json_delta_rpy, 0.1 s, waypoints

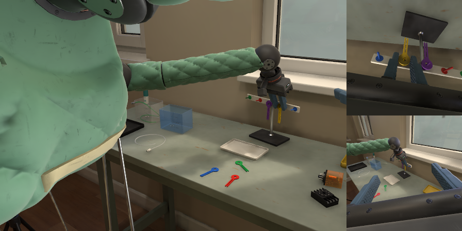R 568 -416 358, 71 70 -7, 70 -68 21, 110. L 913 -77 151, 44 -7 -90, 17 99 0, 24. Camera -208 -573 574, 69 63 -35, 66 -75 -5

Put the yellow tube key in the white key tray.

{"right": {"position": {"x": 0.0, "y": 0.5, "z": 0.0}, "rotation": {"roll": -0.1, "pitch": -0.1, "yaw": 0.0}}, "left": {"position": {"x": -35.7, "y": 9.6, "z": 4.9}, "rotation": {"roll": -0.9, "pitch": 0.0, "yaw": 0.5}, "grip": 0.20}}
